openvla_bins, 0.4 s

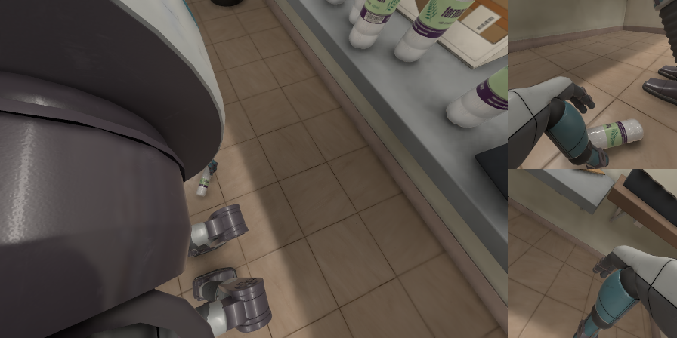R 312 568 126, -7 38 92, 95 -26 18, 119, tips 21 -14 152, 30 130 154, 6 130 155. L -293 5 969, -8 78 62, -99 -15 6, 90, tips 21 -3 153, 33 -113 155, 9 -113 155. Base. Head 72 69. Camera 1006, 0 -36 -93

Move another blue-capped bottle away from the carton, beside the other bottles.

128 128 128 128 128 128 255 128 128 128 128 128 128 128 128 128 128 129 135 129 129 127 194 128 128 128 128 128 128 128 128 128 128 128 128 128 128
